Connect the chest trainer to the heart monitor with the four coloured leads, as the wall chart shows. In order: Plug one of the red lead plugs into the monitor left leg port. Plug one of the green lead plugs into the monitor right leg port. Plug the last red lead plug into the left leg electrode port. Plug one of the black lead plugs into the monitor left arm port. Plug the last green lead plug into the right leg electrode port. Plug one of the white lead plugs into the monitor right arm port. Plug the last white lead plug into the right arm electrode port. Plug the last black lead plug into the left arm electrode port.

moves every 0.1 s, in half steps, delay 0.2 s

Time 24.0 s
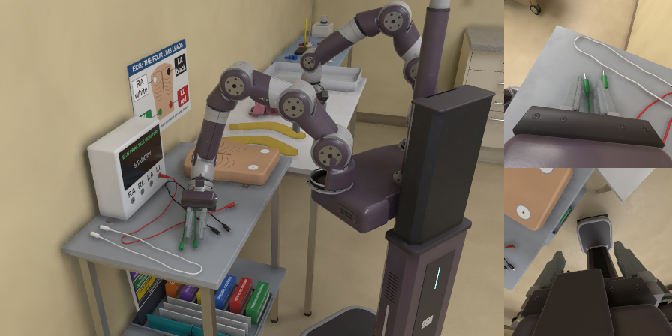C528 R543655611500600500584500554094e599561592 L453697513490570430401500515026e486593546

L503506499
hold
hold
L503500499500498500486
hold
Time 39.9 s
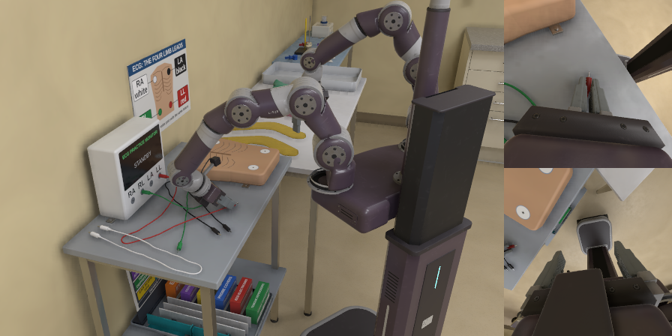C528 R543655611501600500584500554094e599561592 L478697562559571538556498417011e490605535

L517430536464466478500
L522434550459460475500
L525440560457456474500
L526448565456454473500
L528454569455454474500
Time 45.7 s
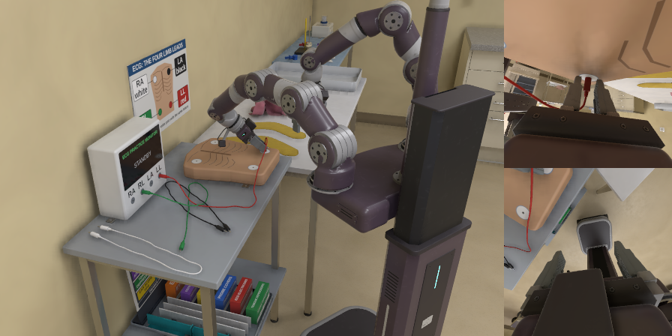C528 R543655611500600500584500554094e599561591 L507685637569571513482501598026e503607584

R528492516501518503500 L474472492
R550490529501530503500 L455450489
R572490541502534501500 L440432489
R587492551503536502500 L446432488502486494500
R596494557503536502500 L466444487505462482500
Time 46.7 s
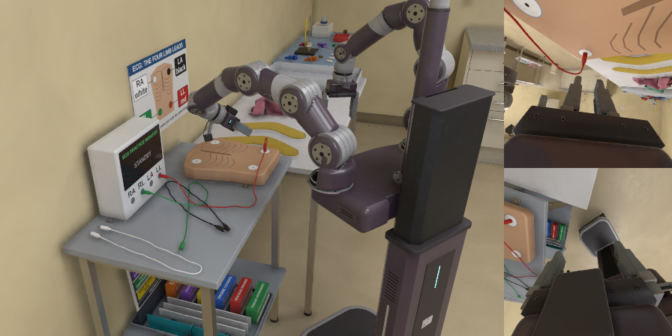C528 R576652632496600503600504508094e620556590 L491665632569556545442505581026e497595568

R605496563506534499500 L483478472498438463500
R606496561504534498500 L484480470499438461500
R606498561504534498500 L484484470501438460500
R605498563506534499500 L484486470501438460500
R605498563506534499500 L484488470502438458500
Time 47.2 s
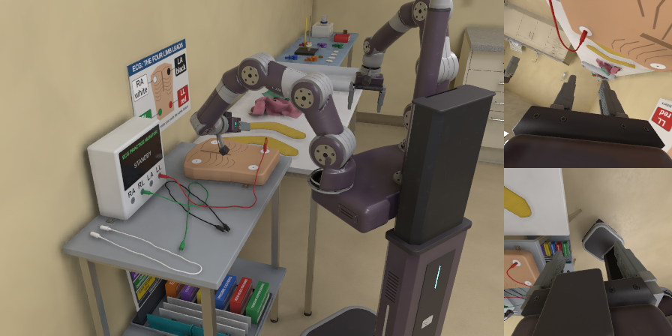C528 R603652648496600506597505477094e625556592 L486659625546536581412532535044e501587554

R606498561505536496500 L485488468504440457500
R606500561505536496500 L486490467507442457500
R601500558505536496500 L484490466508442455500
R590498553504534498500 L483492467510442456500
R577498544504534498500 L484494466513442456500
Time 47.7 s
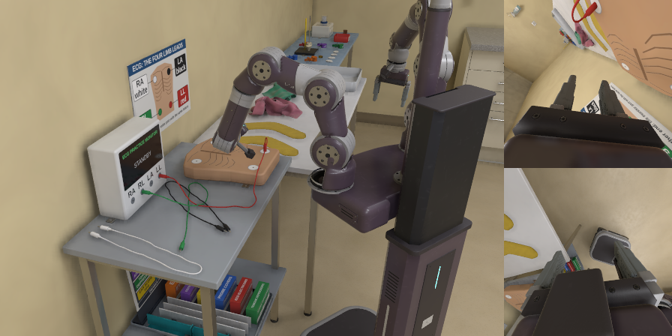C528 R630652665498600510584507447094e630558602 L482656617505522597426566489044e508582547

R563500535505534496500 L484496466516444458500
R545500526505526496500 L484494466521444458500
R521498512504514498500 L484496466522446460500
R506498502501504498500 L484498466524446461500
L484498466527446463500
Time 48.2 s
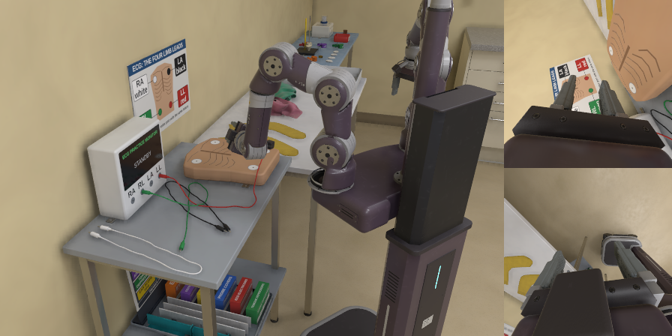C528 R646652675502599513566508426094e634560609 L477655607457515589476593473044e515579547

L486498464529446467500
L487500465531446468500
L487500465534448470500
L487500465537448474500
L487500465537446477500
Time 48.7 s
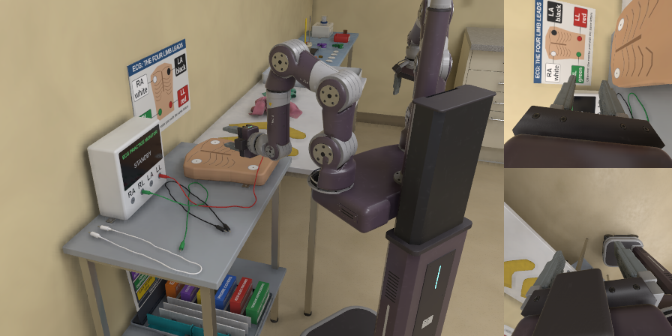C528 R646652675503599513566508426094e634560609 L473655597424514563516599498044e522579555

L489502466541446479500
L489504466541444482500
L490506464543444483500
L490506464545444487500
L490508464545442489500
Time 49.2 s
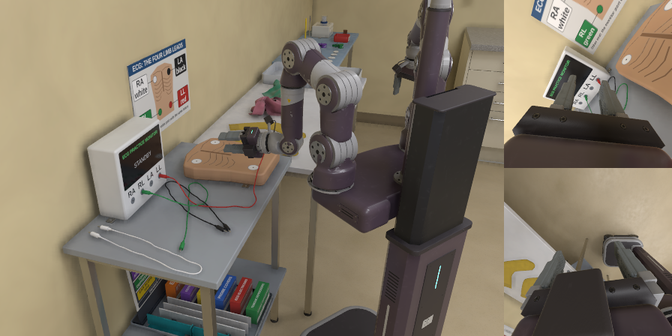C528 R646652675503599513566508426094e634560609 L470657587404515524525587544044e531580563

L491510463546442492500
L492510461545440497500
L492510461544440498500
L493512464545440501500
L494514462543440504500
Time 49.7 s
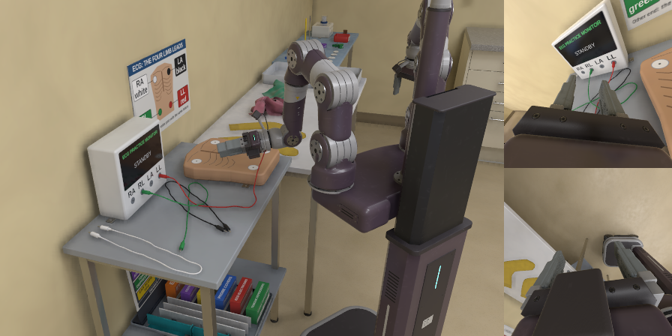C528 R646652675503599513566508426094e634560609 L468659577404519482498562578044e532583568

L495516461542438506500
L496516459540438508500
L497518457538436508500
L497520457535436509500
L498520456534436511500
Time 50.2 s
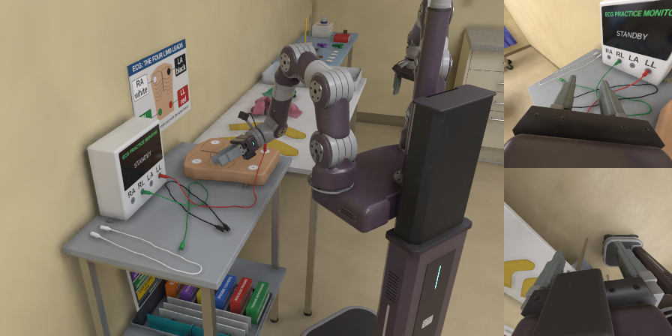C528 R646652675503599513566508426094e634560609 L466664564428531438443525578044e525586571

L501522455534436511500
L503524456532434509500
L506526456528434509500
L507528454526436508500
L508530455526436505500
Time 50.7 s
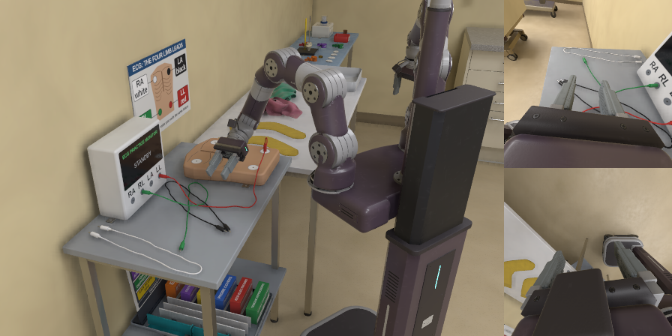C528 R646652675502599513566508426094e634560609 L467670554465547419408501540044e513589569

L510532456524436504500
L512536457522436503500
L515538460522438500500
L514538464520446499500
L513538470516458498500
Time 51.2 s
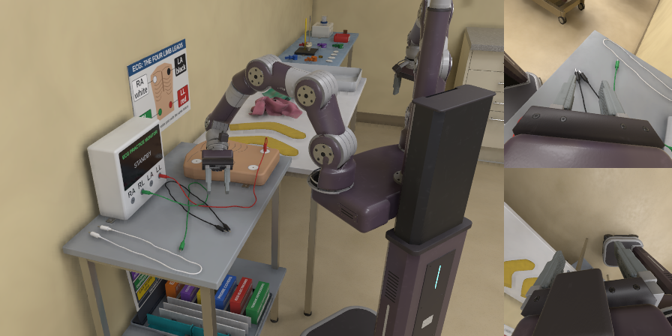C528 R646652675502599513566508426094e634560609 L470680543512564424402495480044e500593559

R501500498 L511530481511472498500
L506514492506488499500
hold
L501498498500500500500
hold
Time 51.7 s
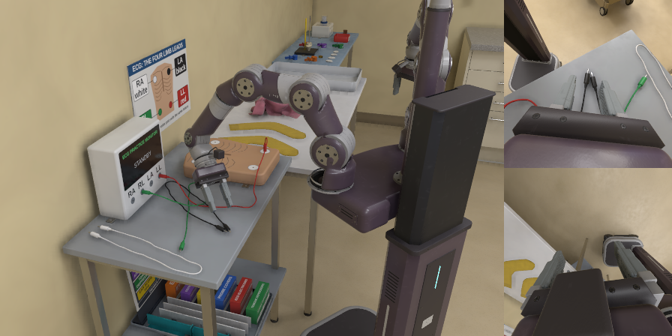C528 R646652675503599513566508426094e634560609 L472687538533571438412499453044e495596554

hold
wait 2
R502496497 L502498497
L501498496
R502498497
L501500498
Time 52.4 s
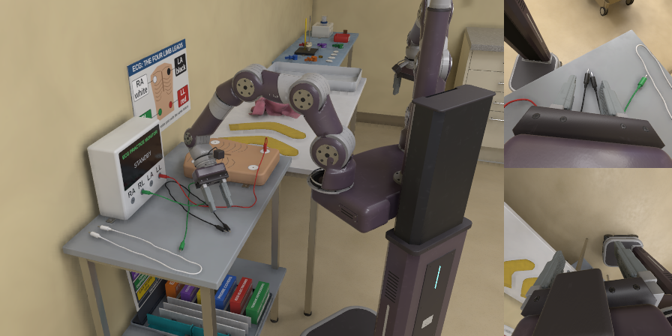C528 R646651675503599513566508426094e634560609 L472687537533571437412500453044e495596554

hold
L501500498500500500473
L506510492
L510524485500502500500
L511530483
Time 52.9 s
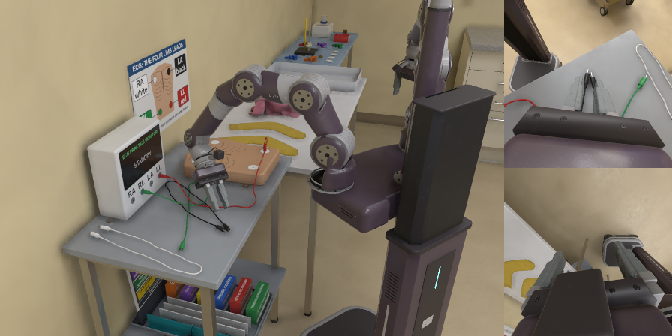C528 R646652675503599513566508426094e634560609 L472688537533571437412500453017e495596554

L509528487
L507526493
L502524497
L501520498
L501516498
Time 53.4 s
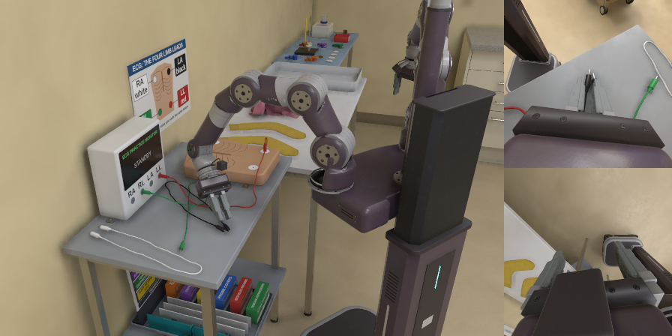C528 R646652675503599513566508426094e634560609 L474696534533570437411500453017e493601554

L504508493
L506502487
L506500487
L507502490
L504504493
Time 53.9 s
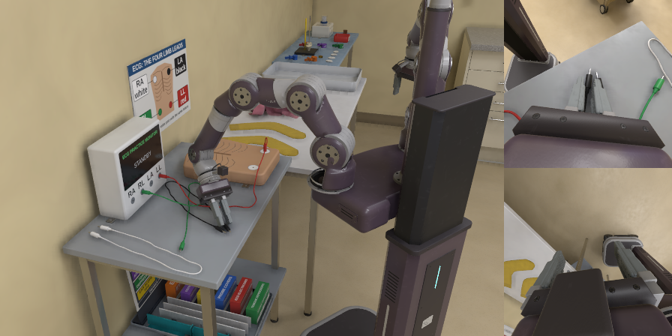C528 R646652675503599513566508426094e634560609 L475698532533570437411500454017e493602553

L502504497
hold
hold
L502504497503500499483
hold
L502504497500500500500
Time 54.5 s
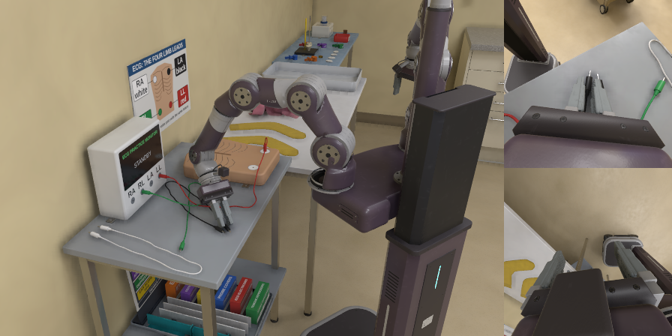C528 R646652675503599513566508426094e634560609 L475698532533571437411500454016e493602553

hold
L501492498502504501500
L500472500503510502500
L491452506508522503500
L481444514511540505500
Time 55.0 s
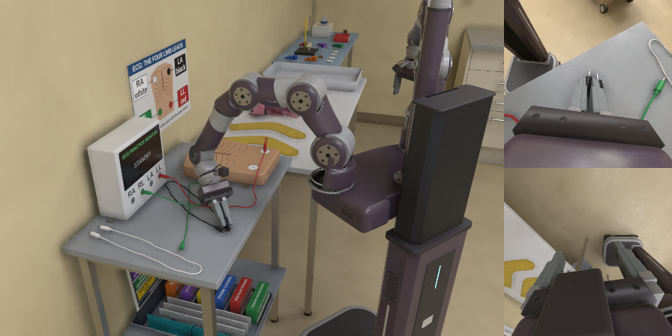C528 R646652675503599513566508426094e634560609 L475697532531571437410500456011e495599553

L470452523514556507500
L463466530514562507500
L458478534513566509500
L457486536512566511500
L457492539511566509500
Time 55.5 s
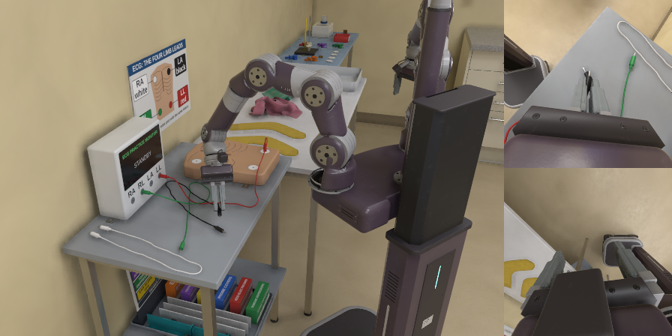C528 R646652675503599513566508426094e634560609 L467686538499579439400497499011e507585552

L456496540506568509500
L456498540503568509500
L456500545502568508500
L456502545499568509500
L454504547497568508500
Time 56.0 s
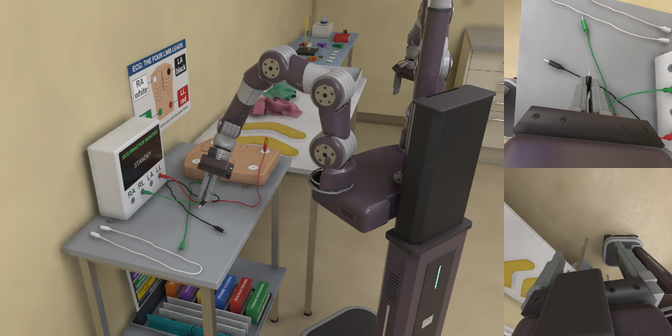C528 R646652675503599513566508426094e634560609 L455685549459581458419489558011e514583551

L454504547494570508500
L453504548494570508500
L454504547492568509500
L452504547492566509500
L450504546492564509500
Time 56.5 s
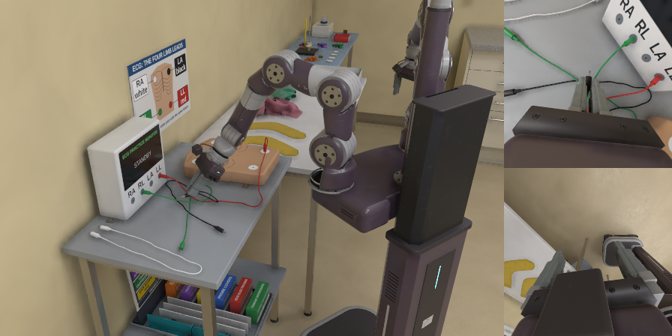C528 R646652675503599513566508426094e634560609 L443686562436576488471490595011e516587548

L447500544492562509500
L448498538493554510500
L451498527494542508500
L456498519497528505500
L461498512
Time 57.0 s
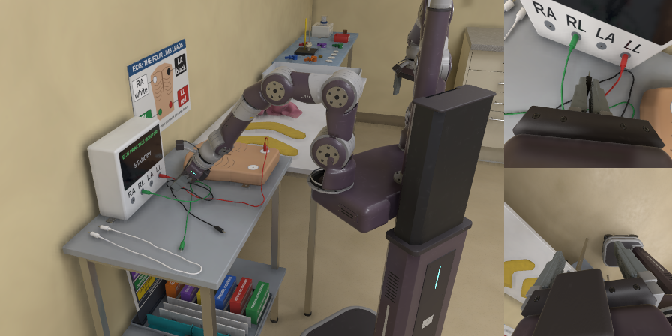C528 R646652675503599513566508426094e634560609 L429688574433572518525499597011e514600544

L471496507501502503500
L484496502
hold
hold
hold
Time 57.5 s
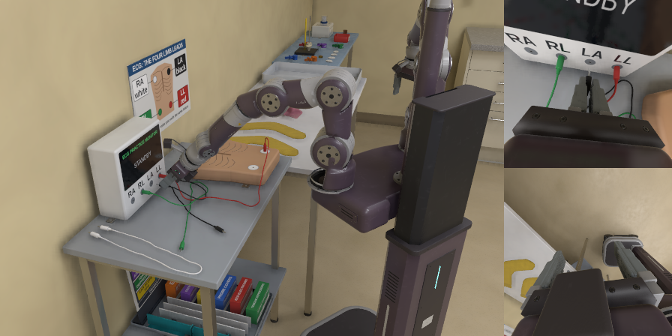C528 R646652675503599513566508426094e634560609 L422688577434571523534500594011e511603544

L494498498
L487498501
L483496503
L483498503
L486498503
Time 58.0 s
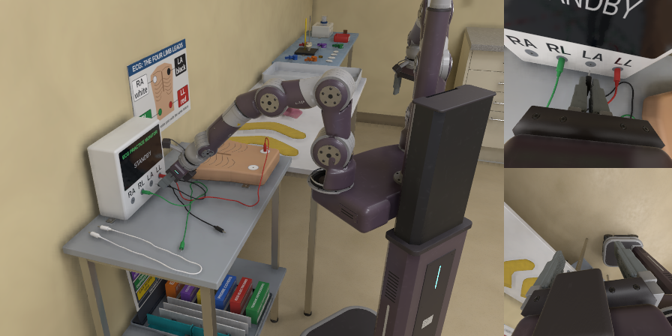C528 R646652675503599513566508426094e634560609 L420687577434571523533500594011e509603545

L489496502502500501500
L493496503
L494496501
hold
L496496499
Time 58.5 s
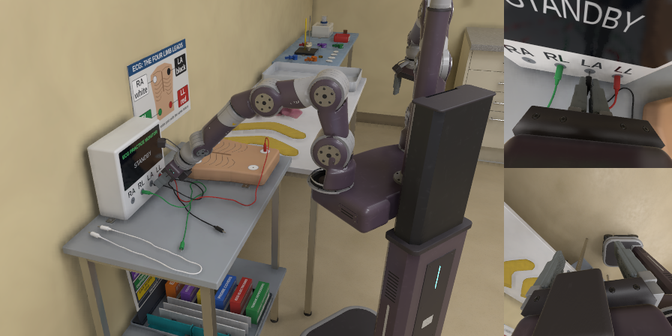C528 R646652675503599513566508426094e634560609 L417688578434571524533500594011e506603545

hold
hold
L489496502
L482496505
L477496506
L473496508
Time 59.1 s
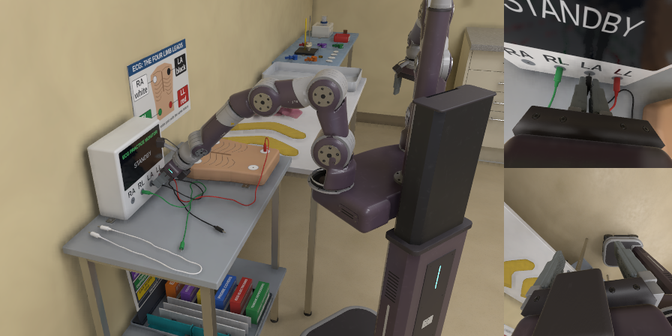C528 R646652675502599513566508426094e634560609 L416688579434572524534500594011e504603546

hold
L482496505
hold
hold
L492494502
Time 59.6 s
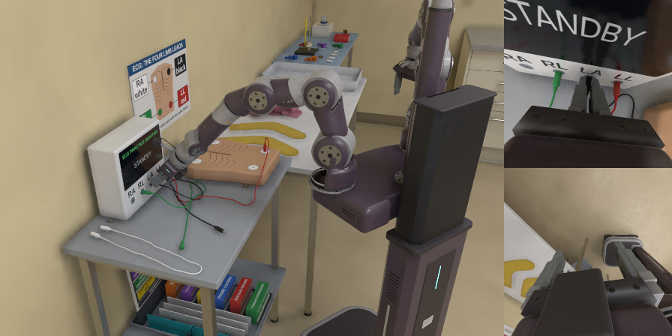C528 R647652674502599513566508426094e634560609 L414688579435572524534500594011e502602547

L498496499
L502496497
L504496498
hold
hold
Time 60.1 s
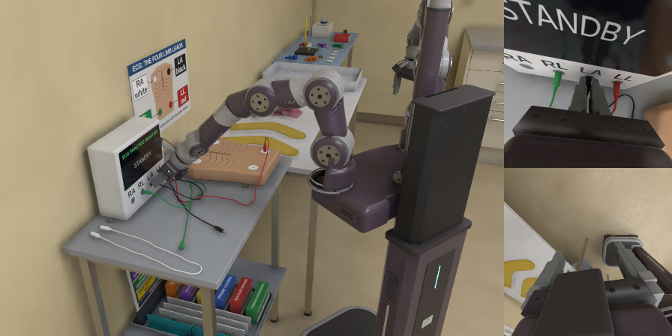C528 R646652675503599513566508426094e634560609 L414688579433571524533500594011e504603546

L504496498500500500515
hold
hold
hold
L508492496
L521476490
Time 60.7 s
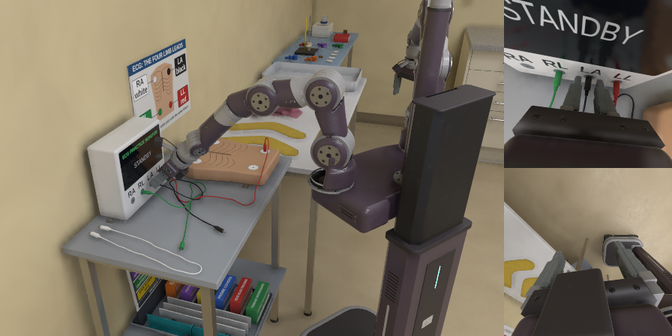C528 R646652675503599513566508426094e634560609 L415687579433571524533500594026e504603546

L533458483502494501500
L539444473506484502500
L541448457512470501500
Re500502500 L537464433514452500500e522436493
L536486413514440500500
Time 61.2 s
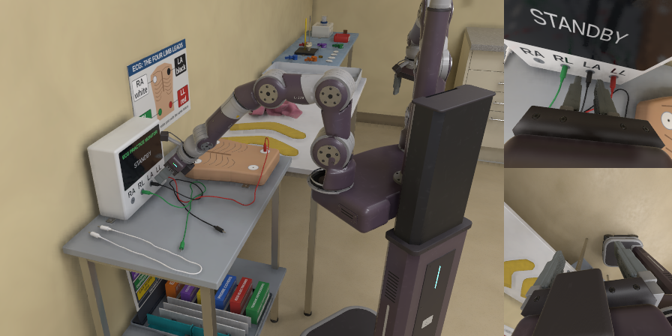C528 R646652675503599513566508426094e634560609 L422678575431569521526497597026e513592543

L534500405510436499500
L536508404506436499500
L537512405504436498500
L539514406501438496518
L542514405497438493500
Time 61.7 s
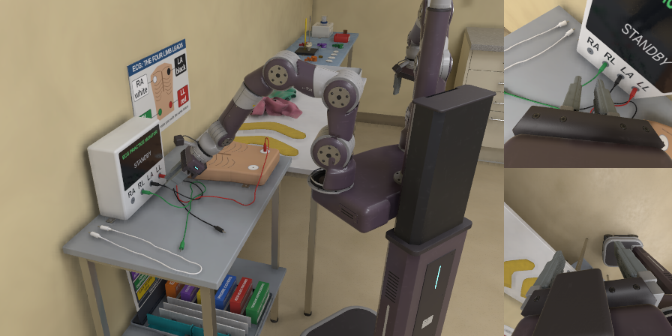C528 R646652675503599513566508426094e634560609 L432676552428568489473486595026e515583542

L541514407496440492500
L540518411494440491500
L537520419492444490500
L534524427491448489500
L525528437492456490500
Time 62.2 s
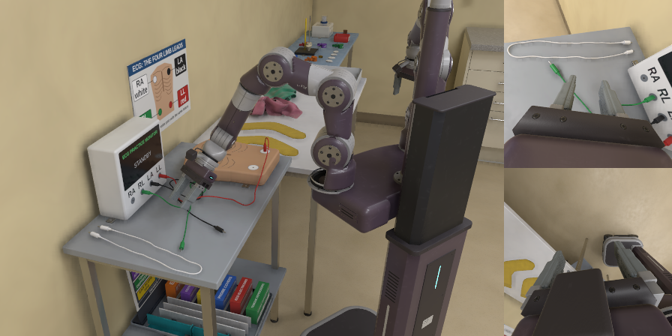C528 R646652675503599513566508426094e634560609 L442680529448571453427491568044e509583543

L511534455493468493500
L504530472496480495500
L502514489497492498500
hold
hold
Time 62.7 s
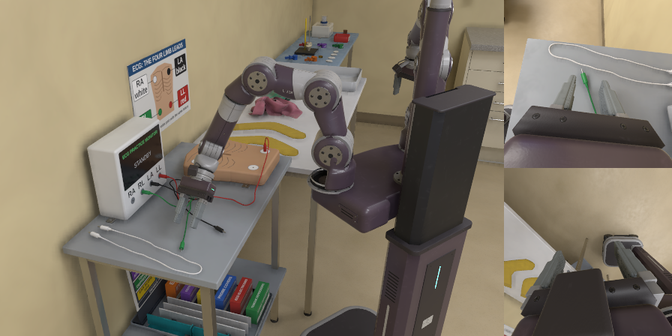C528 R646651675503599513566508426094e634560609 L446688516469571437410499543044e500589543

L501498498
L497506491500500500482
L492520480500502500500
L489532473500504500500
L489534473502506501500
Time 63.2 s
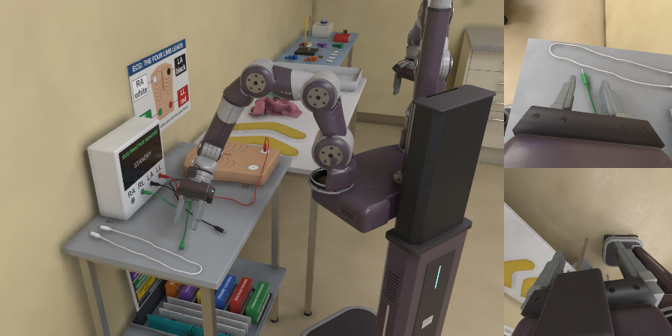C528 R646652675503599513566508426094e634560609 L445689515470571436410500543030e499591542

L493530481
L497524491
L499520494
L499516497
L501510498
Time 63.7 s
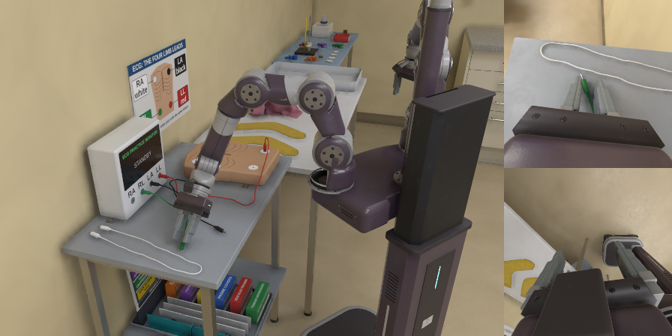C528 R646652675503599513566508426094e634560609 L443698510468571438411500546026e495596540

hold
L501502498500500500486
hold
hold
hold
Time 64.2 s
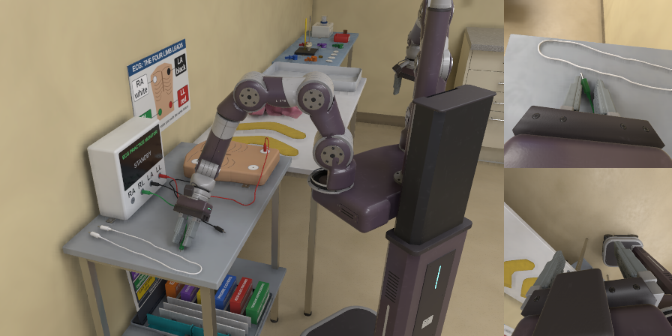C528 R646652675503599513566508426094e634560609 L443698510467571437411500546013e495597540

hold
hold
L498502499500502500503
hold
L502502501
